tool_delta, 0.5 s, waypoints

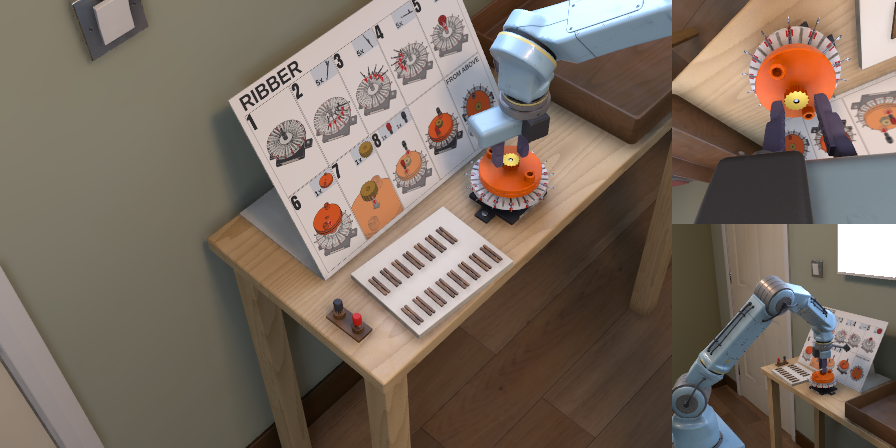R 181 1031 986, -1 100 1, -91 0 -41, 31. Camera 1887, -6 77 64, 100 8 0

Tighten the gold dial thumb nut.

R496502511500500462469
